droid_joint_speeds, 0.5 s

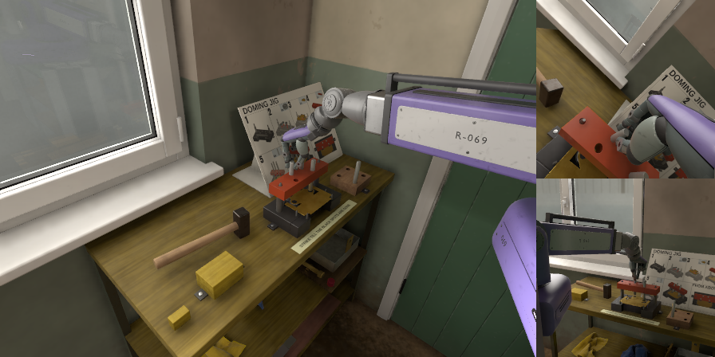R joints 37 81 30 12 -46 -23, 559 -332 920, -2 -3 -100, 94 -34 -1, 4, tips 15 38 121, 24 60 122, 6 54 122, -8 29 65, -17 31 57. Torso joints 703. Base. Camera 398 419 1367, 25 -80 -55, -95 -31 3

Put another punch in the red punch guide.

[0.00, -0.02, 0.001, 0.01, 0.02, -0.01, 1.00, -0.001, -0.003, 0.001, 0.001, 0.002, 0.001, 0.000, 0.001, 0.000, 0.000, 0.000, 0.000, 0.000, 0.000, 0.000, 0.000, 0.000, 0.000, 0.000]
